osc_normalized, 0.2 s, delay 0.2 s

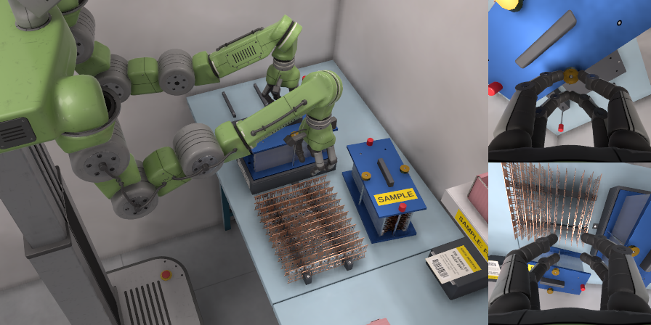R 584 -179 236, 0 0 -100, -17 99 0, 34, tips 18 -25 146, 18 25 146, -18 25 146, -18 -25 146. L 607 90 198, 0 0 -100, -79 61 0, 17, tips 20 18 145, 18 -15 146, -18 -4 145, -18 5 145. Base. Camera 147 -971 1278, 20 62 -76, 94 -33 -3

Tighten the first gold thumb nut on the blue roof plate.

[0.000, 0.000, 0.000, 0.000, 0.000, 0.000, 0.45, 0.000, 0.000, 0.000, 0.000, 0.000, 0.000, 0.000, 0.000, 0.000, 0.000, 0.000, 0.000, 0.009, -0.010, 0.000, -0.001, 0.001, -0.200, 0.97, 0.000, 0.000, 0.000, 0.000, 0.000, 0.000, 0.000, 0.000, 0.000, 0.000, 0.000, 0.000, 0.000, 0.000, 0.000]
